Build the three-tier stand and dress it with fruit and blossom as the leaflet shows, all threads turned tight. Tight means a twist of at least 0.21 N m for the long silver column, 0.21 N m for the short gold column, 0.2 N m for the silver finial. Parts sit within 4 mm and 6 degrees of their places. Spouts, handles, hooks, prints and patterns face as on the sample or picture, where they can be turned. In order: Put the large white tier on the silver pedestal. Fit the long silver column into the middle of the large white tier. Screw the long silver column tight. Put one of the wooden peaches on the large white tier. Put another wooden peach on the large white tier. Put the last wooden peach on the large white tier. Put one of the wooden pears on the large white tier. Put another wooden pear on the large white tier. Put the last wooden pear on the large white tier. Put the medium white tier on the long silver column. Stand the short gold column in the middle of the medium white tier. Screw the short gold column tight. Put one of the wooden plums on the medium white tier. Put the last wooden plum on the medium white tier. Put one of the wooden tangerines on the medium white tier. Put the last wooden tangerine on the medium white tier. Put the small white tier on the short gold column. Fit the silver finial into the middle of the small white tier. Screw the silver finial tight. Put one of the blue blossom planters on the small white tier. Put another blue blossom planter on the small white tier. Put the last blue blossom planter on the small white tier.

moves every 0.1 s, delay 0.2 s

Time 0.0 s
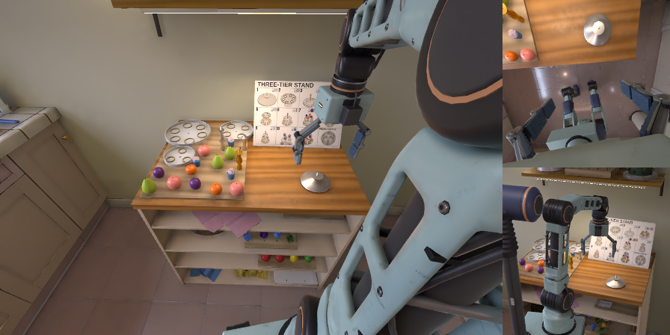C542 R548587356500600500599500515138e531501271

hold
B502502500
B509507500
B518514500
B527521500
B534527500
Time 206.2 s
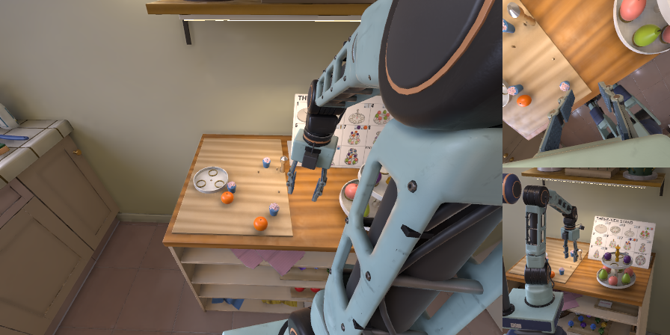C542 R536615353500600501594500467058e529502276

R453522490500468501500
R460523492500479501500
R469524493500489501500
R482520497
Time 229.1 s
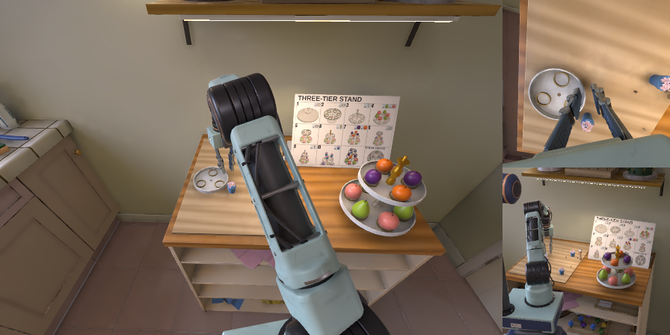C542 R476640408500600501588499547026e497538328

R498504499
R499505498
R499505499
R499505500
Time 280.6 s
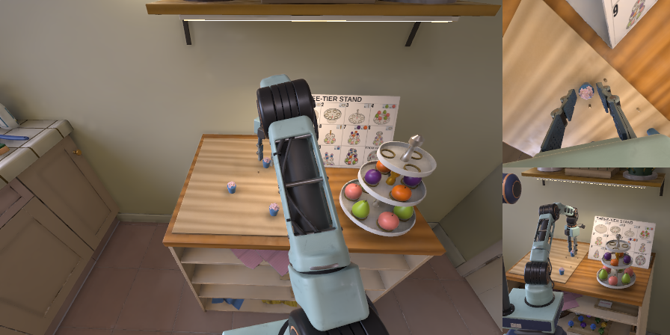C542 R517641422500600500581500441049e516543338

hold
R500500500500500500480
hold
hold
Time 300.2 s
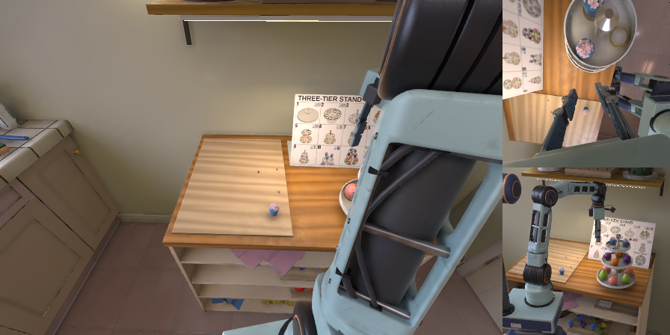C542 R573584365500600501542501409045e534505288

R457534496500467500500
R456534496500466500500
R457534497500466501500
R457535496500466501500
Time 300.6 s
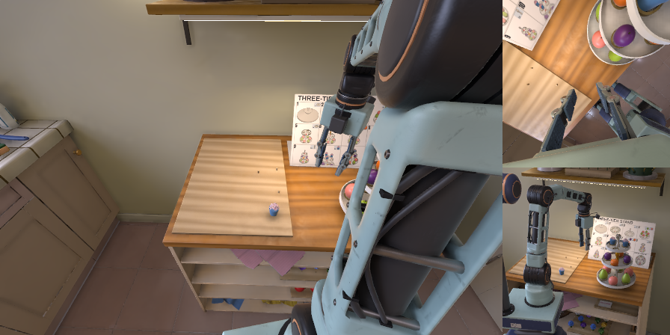C542 R554599363501600501581500441049e531503282

R458535496500468500500
R458535496500471500500
R459535497500475500500
R464535497500483501500
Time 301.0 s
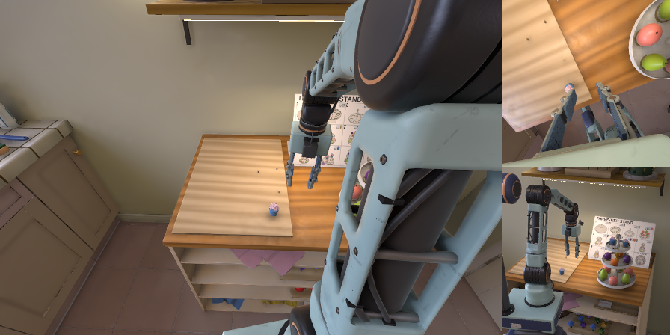C542 R538612362500600501598500482049e529503283

R473532498500492501500
R485525499
R493517499
R498508499
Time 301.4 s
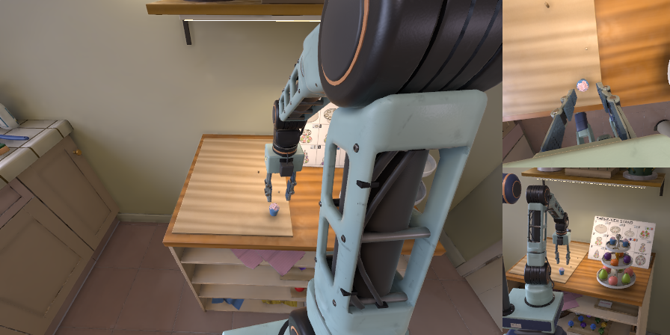C542 R523627361500600501600500509049e525505290

hold
hold
hold
R500503500
R500507501
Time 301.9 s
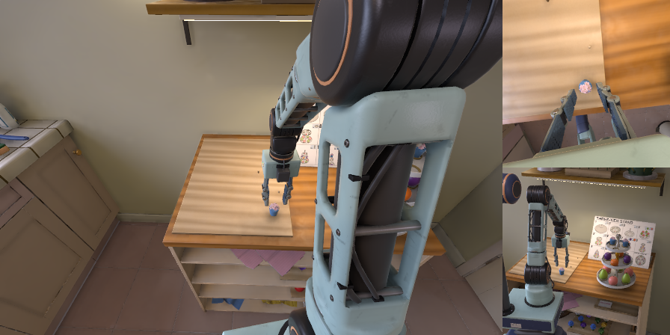C542 R521632361500600501600500509049e524506292

R500512501
R499516500
R499517499e494505511
R499515500
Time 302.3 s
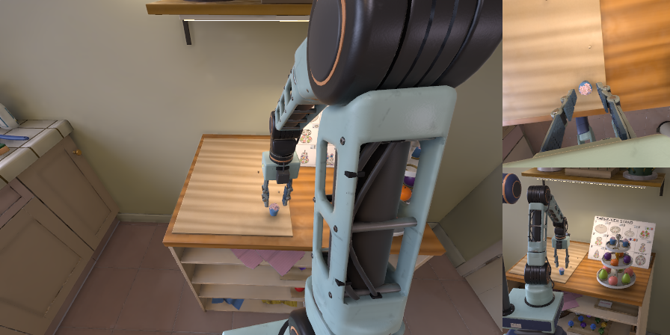C542 R521635361500600501600500509049e524507294

R500510500
R500505500
R500502500
hold
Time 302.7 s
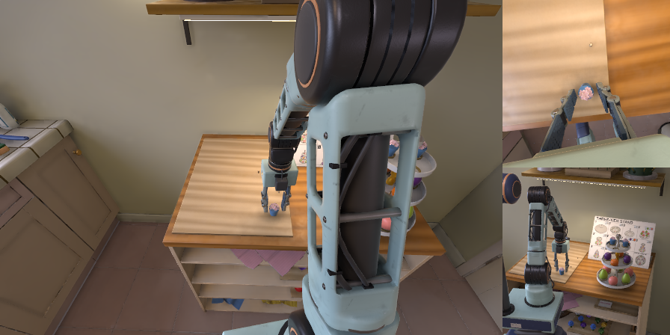C542 R520641361500600501600500509049e522509298

hold
R500500500500500500480
hold
hold
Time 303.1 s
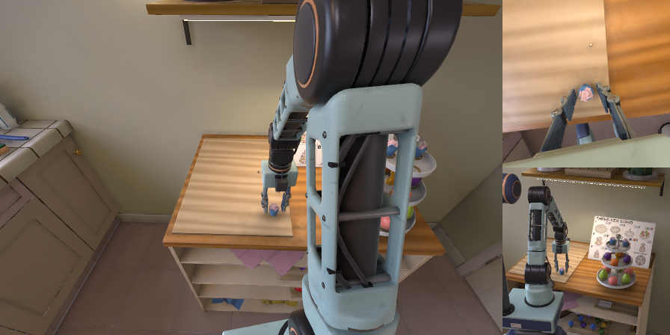C542 R520642361500600501600500508049e522509299

hold
hold
hold
R500500500500500500494
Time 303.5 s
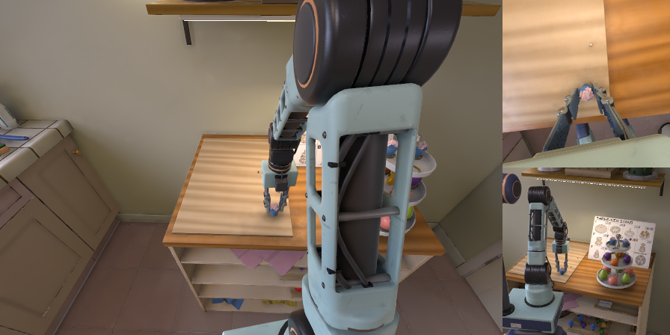C542 R520642361500600501600500508033e522509299

hold
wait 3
R500496500
R500491500
R500485500
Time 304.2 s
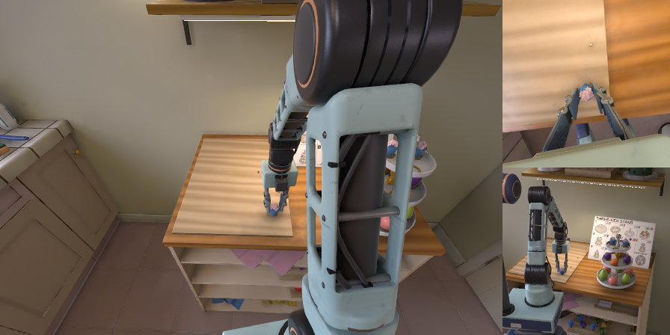C542 R520642361500600501600500508032e522509299

R501480500
R507473499
R514467498
R524463497500503500500
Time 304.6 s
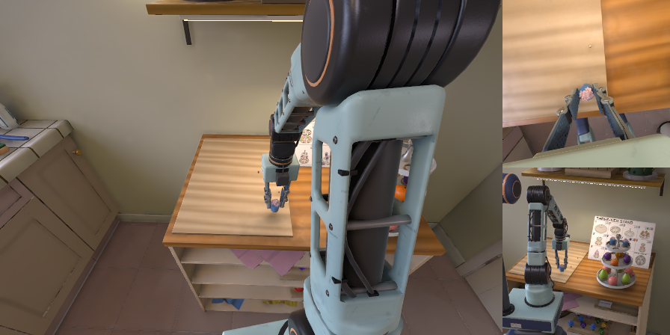C542 R521634361500600501600500509032e523507295

R533462496499506500500
R539462495499510500500
R541462495499513500500
R541464494500515500500
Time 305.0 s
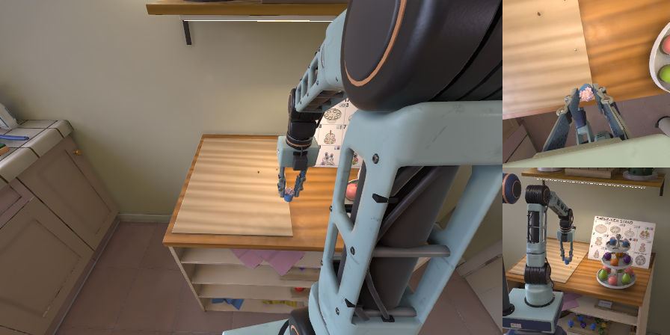C542 R532618359499600501600500503032e527504285

R541465495500515499500
R542464495499515499500
R542465495499515500500
R542466495500516500500
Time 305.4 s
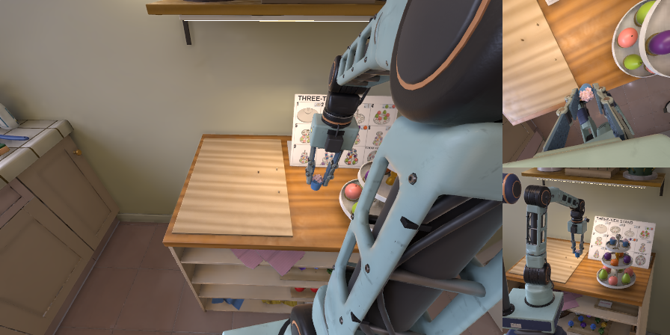C542 R548604357499600501599501483032e531502276

R542466495500516499500
R543466495499515499500
R544468496499515499500
R546470496500515500500
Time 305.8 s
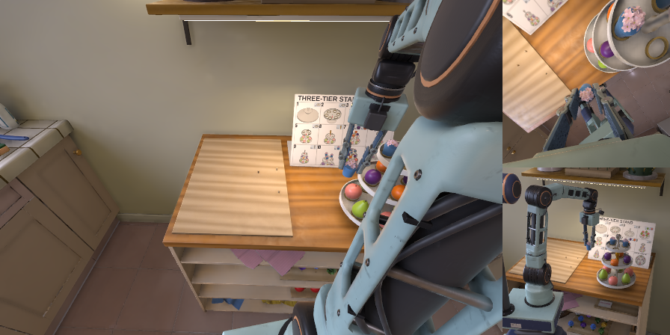C542 R569587354499600501591501458032e533502275

R546473496500514500500
R548475496500512499500
R547479497500508499500
R540488498500504499500
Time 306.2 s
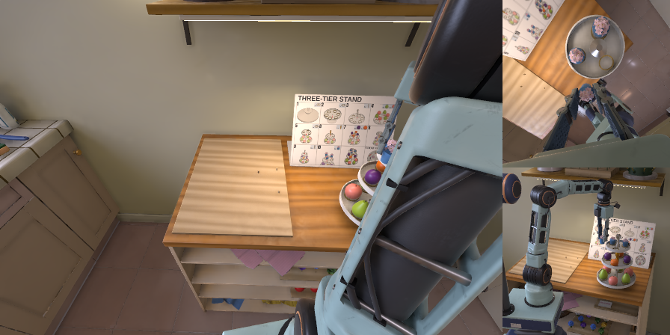C542 R589574352499600500580501440032e536503281

R531497499
R518505500
R508509500500500500500
R502507500
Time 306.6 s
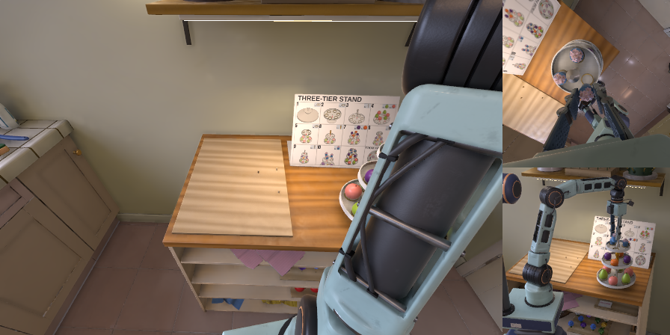C542 R604570351500600500576500435032e541506290

hold
hold
R500500500
R500501500
R500504500
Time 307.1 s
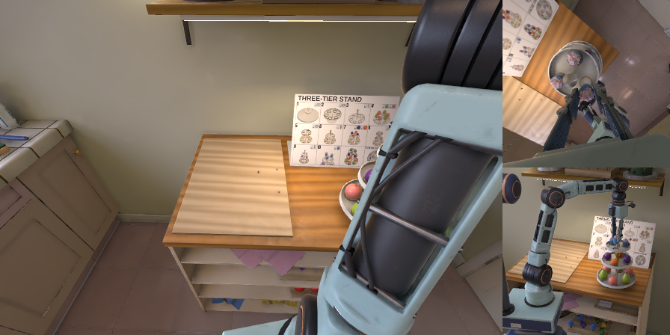C542 R606572351500600500576500435032e542507291

R500507500
R500513501
R501518501
R501519501500500499500
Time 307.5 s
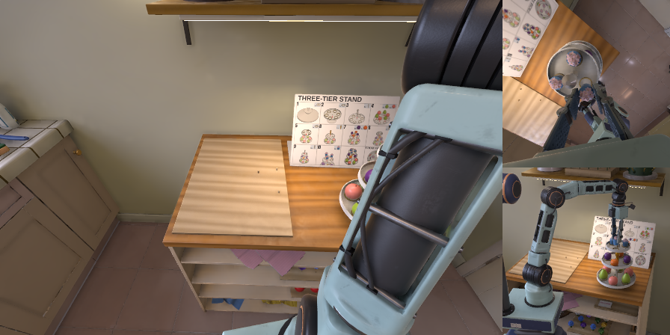C542 R606574351500600500576500435032e542507291

R500516500
R500510500
R500506500
hold
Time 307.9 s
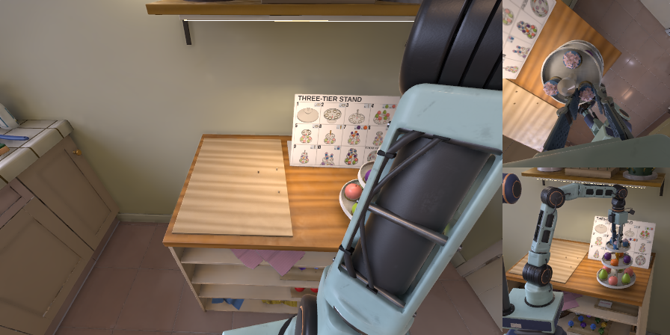C542 R606582352500600500576500435032e542507291

hold
R500500500
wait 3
R500500500500500500512
hold
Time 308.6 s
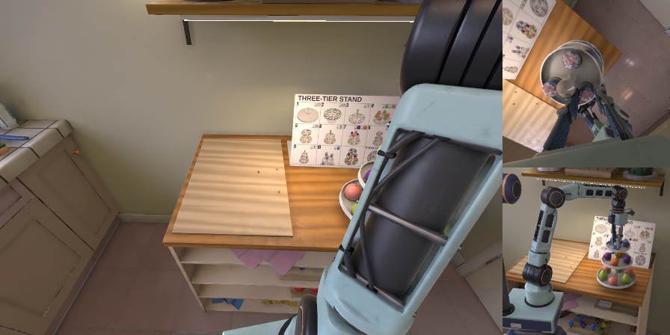C542 R606582352501600500576500435032e542507291

hold
hold
hold
hold
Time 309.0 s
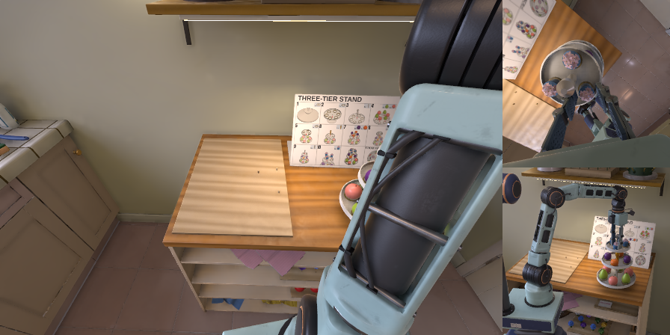C542 R606583352501600500576500435045e542507291

R500497500
R500492500
R500486500
R499481500
R494478499
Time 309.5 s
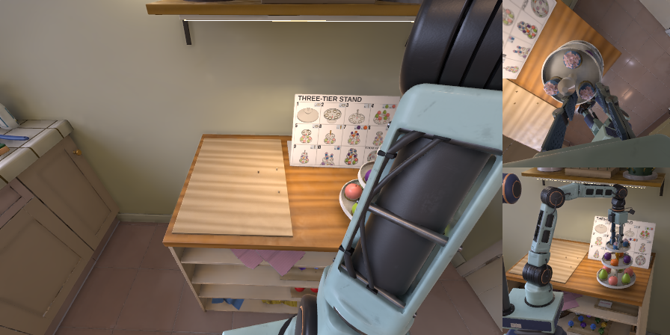C542 R606580352500600500576500435045e542507291

R485478499500499500500
R470481498500495500500
R457485496500490500540
R449487495500487500540
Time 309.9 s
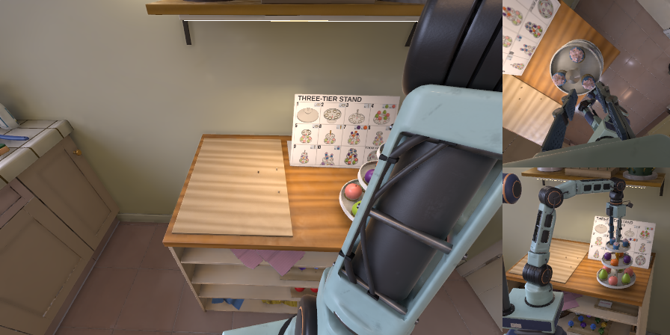C542 R601571351501600500577500436045e541506289

R446488495500486501540
R450490495500487501533
R456492496500489501500
R468494497499493501500
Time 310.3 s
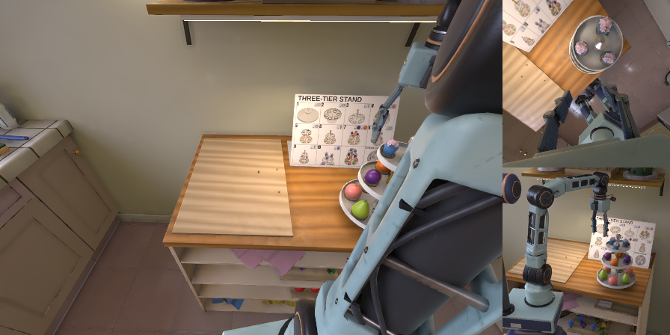C542 R580566349501600501588500452077e535502275

R480496498499497501500
R492499499
hold
R500500501
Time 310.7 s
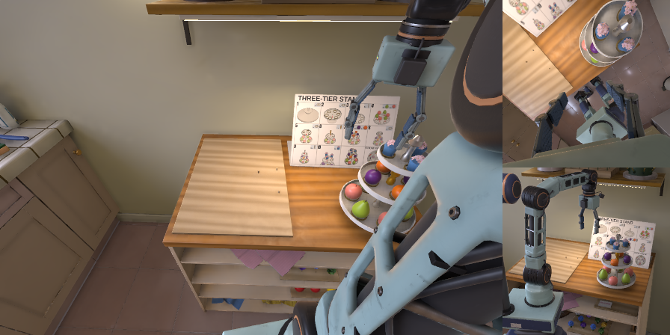C542 R567563348501600501592500460090e533501267

hold
hold
hold
hold
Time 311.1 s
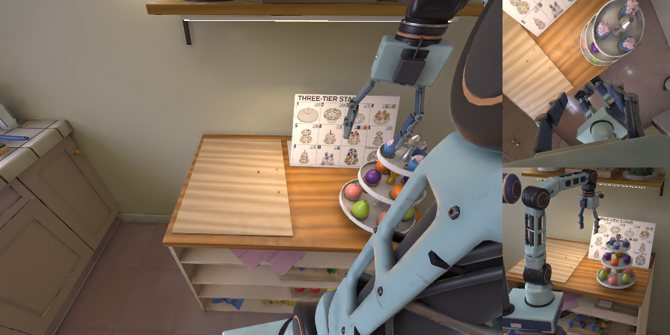C542 R567563348500600500592500460090e533501267

hold
hold
hold
hold
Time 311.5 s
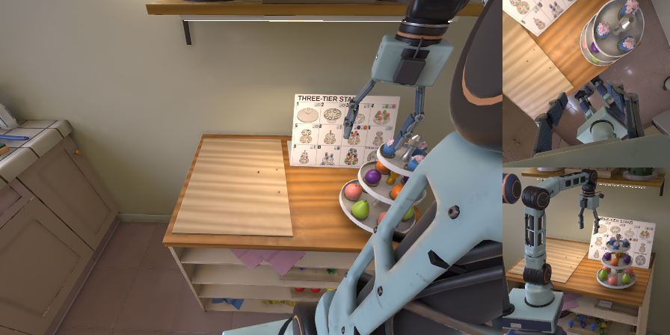C542 R567563348500600500592500460090e533501268

hold
hold
hold
hold
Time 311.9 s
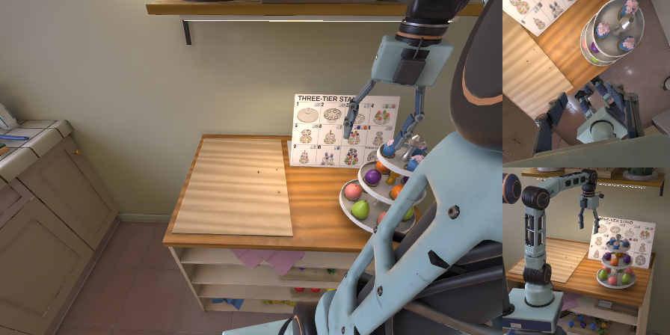C542 R567563348500600500592500460090e533501268

done
